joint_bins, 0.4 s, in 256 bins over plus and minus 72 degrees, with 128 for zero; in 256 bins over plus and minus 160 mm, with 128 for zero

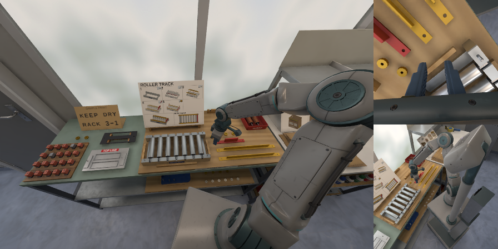R joints 24 31 52 122 -36 43 -22, 447 138 130, 0 1 -100, -96 27 0, 26. Torso joints 584. Base. Head 18 48. Camera -1 174 734, 64 21 -74, 31 -95 0

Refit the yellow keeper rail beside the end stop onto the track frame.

156 139 136 120 117 138 72 60 128 128 128 128 128 128
